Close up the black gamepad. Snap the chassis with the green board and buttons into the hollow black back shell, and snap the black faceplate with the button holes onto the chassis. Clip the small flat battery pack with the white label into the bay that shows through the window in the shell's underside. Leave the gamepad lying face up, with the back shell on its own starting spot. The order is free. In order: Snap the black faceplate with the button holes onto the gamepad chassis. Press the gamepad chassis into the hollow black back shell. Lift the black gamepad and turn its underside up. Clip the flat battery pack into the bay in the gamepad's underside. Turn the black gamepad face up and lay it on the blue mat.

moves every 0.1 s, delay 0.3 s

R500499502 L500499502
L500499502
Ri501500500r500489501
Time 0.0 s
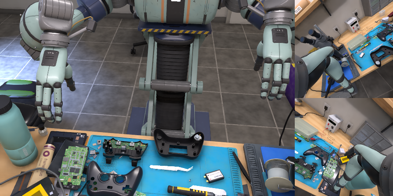C541 R444612374500600501488501401096t515488623i521606624m504606625r487607622e406611452 L571606386501600501511499599096t515512623i521394624m504394625r487393622e633610428

Ri502500500m501500500r500458494
Rm502500500r502436467
Rr503448447
Ri501500500r502476456
Rr501496478
Rr500499493
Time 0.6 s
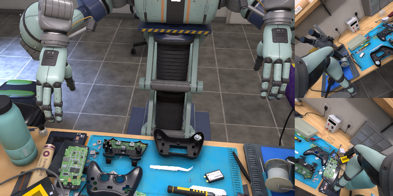C541 R444612374500600501488501401096t515488623i523605624m505606625r488551604e406611452 L571606386501600501511499599096t515512623i521394624m504394625r487393622e633610428

Rr500500495
Lm500502500
Li498500500m500519499r500511501
Li496500500m500544485r500542494
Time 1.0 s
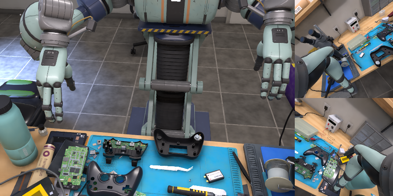C541 R444612374500600501488501401096t515488623i524605624m506606625r490539569e406611452 L571606386501600501511499599096t515512623i521394624m504394625r487393622e633610428

Li495500500m502556462r502564467
Lm502542456r503552448
Li498500500m502519468r503525455
Lr501504475
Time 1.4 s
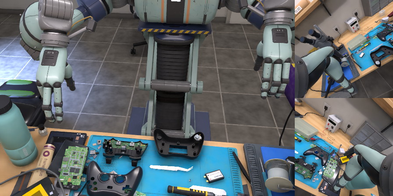C541 R444612374500600501488501401096t515488623i524605624m506606625r490540566e406611452 L571606386501600501511499599087t515512623i518395624m504426618r487421620e633610428

Lm500501493
Ri500498501 Lm500500495r500499496
R504503497499500500500t500504501i500493501m500496500
R510509491499500501500t500507501i500490501m500493500 Lr500500499
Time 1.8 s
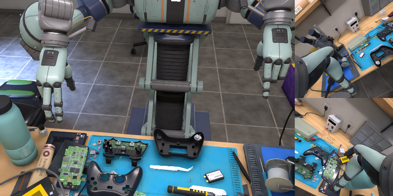C541 R444612374500600501488501401096t515488623i524605624m506606625r490540566e406611452 L571606386501600501511499599072t515512623i516395624m506456579r490460569e633610428

R518517484498500501500t500510501i500489500m500490500
R526523477497500501500t500510501i500496500m500489500
R530527473496500502500t500505500i500496500m500495500
R530529471496499503500t500505500i500497500m501495500
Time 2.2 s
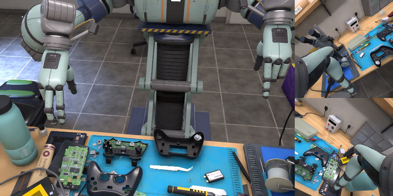C541 R447615371499600500488500401091t515493624i524596626m506601625r490540566e409613450 L571605386501600501511499599072t515512623i516395624m506456574r490460566e633610428

R529530472496499502500i500498500m500498500
R528532473497500501500t500517500i500492500m500491499r500501498
R527534475t500501500i500499500m500499500r500500499
R525534477t500511500i500494500m500494500r500500499
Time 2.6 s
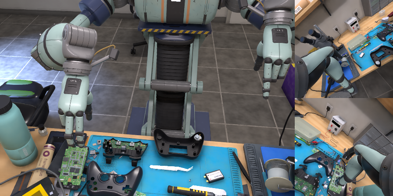C541 R458625360496600496488495401077t515501624i524592626m506593625r490540566e417617445 L571606386501600501511499599072t515512623i516395624m506456574r490460566e633610428

R520529481t500493500i500504500m500503501r500500501
R514521487i500503500m500502500r500500501
R508512494
R503504499
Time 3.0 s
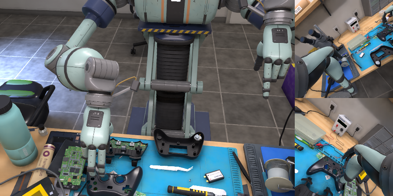C541 R469640348495600494488493401065t515508625i524587626m506588625r490540565e428622440 L571606386501600501511499599072t515512623i516395624m506456574r490460566e633610428

hold
hold
hold
hold
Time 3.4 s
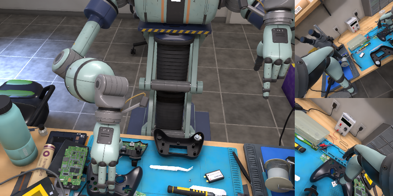C541 R473647344495600493488493401072t515504625i524590626m506590625r490540566e432624438 L571606386501600501511499599072t515512623i516395624m506456574r490460566e633610428

hold
R500498502
R500498503
hold
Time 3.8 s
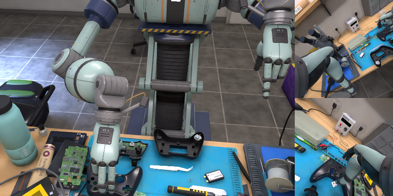C541 R473647344495600493488493401072t515504625i524590626m506590625r490540566e432624438 L571606386501600501511499599072t515512623i516395624m506456574r490460566e633610428

hold
R500500501
R498508502
R497516502
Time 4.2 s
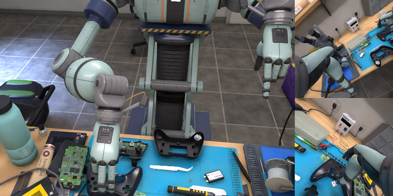C541 R473646345495600493488493401072t515504625i524590626m506590625r490540566e432624438 L571606386501600501511499599072t515512623i516395624m506456574r490460566e633610428

R497518502501500500500
R498515501
R499513501
R500511502
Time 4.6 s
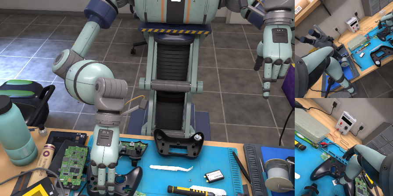C541 R472651345495600493488493401072t515504625i524590626m506590625r490540566e432627440 L571606386501600501511499599072t515512623i516395624m506456574r490460566e633610428

R500506502e504500498
Re503497497
hold
hold
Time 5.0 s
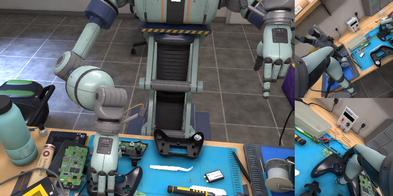C541 R472657345495600494488494401072t515504625i524590626m506590625r490540566e432629441 L571606386501600501511499599072t515512623i516395624m506456574r490460566e633610428

Rt500502500i500497500m500496500
Rt500503500i500496500m500495500
R500499501t500503500m500495500
Rt500503500i500495500m500495500
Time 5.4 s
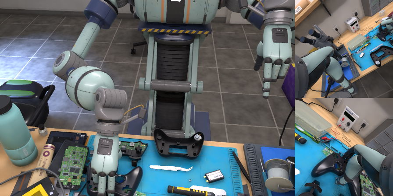C541 R472657345495600494488493401072t515503625i524590626m506590625r490540566e431628441 L571606386501600501511499599072t515512623i516395624m506456574r490460566e633610428

Rt500503500i500495500m500495500
Rt500503500m500495500
Rt500499500i500495500m501500500
Ri500495500m500501500
